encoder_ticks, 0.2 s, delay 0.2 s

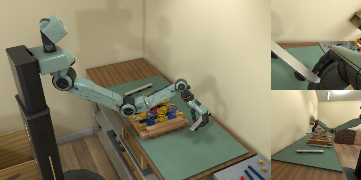R joints 33 54 67 -20 -89 27, 706 -465 111, -1 -2 -100, 41 -91 1, 22, tips 21 36 148, 27 77 150, 5 76 149, -16 74 145. Torso joints 506. Camera -312 -1288 1112, 48 71 -52, 83 -56 -1
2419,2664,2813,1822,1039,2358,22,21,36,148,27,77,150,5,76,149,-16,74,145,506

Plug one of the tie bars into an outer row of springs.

2408,2632,2946,1931,984,2192,7,21,64,138,26,59,144,5,69,146,-16,70,144,506
